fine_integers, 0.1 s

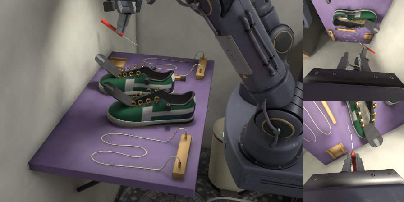R 581 -243 183, 27 17 -95, 30 92 26, 11. L 498 -47 328, -1 -64 -77, 100 -2 0, 30. Base. Camera 210 913 645, 18 -82 -54, -98 -22 0
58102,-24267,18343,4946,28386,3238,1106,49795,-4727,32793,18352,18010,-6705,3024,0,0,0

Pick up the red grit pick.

56680,-22909,18966,-26,28413,3071,0,49896,-4912,31944,18351,18014,-6693,3024,-2,1,0
